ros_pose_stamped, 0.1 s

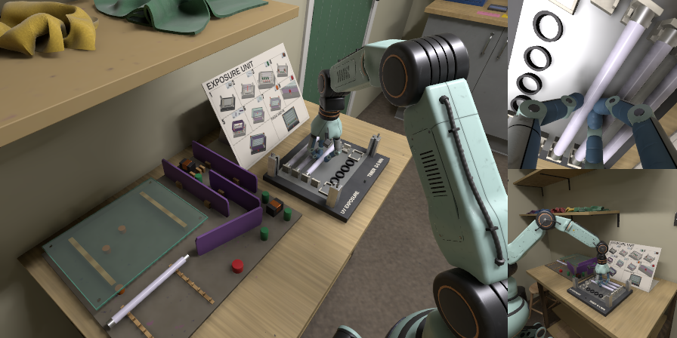R 418 -359 49, 0 -1 -100, 100 -4 0, 8, tips 0 -19 146, 7 6 144, -4 6 145. Base. Camera 116 413 690, 44 -61 -66, -80 -60 2
pose: {position: {x: 0.4176, y: -0.3592, z: 0.0494}, orientation: {x: 0.720, y: 0.694, z: -0.005, w: 0.002}}
gripper: {position: 0.0077}
thumb: {thumb_x: 0.0000, thumb_y: -0.0194, thumb_z: 0.1464}
index: {index_x: 0.0068, index_y: 0.0058, index_z: 0.1443}
middle: {middle_x: -0.0041, middle_y: 0.0061, middle_z: 0.1453}
base: {forward: 0.0000, left: 0.0000, turn_left: 0.000}

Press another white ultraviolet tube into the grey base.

pose: {position: {x: 0.4176, y: -0.3592, z: 0.0468}, orientation: {x: 0.720, y: 0.694, z: -0.005, w: 0.003}}
gripper: {position: 0.0101}
thumb: {thumb_x: 0.0000, thumb_y: 0.0011, thumb_z: 0.1360}
index: {index_x: -0.0143, index_y: -0.0081, index_z: 0.1274}
middle: {middle_x: 0.0183, middle_y: -0.0102, middle_z: 0.1263}
base: {forward: -0.0001, left: 0.0000, turn_left: 0.000}
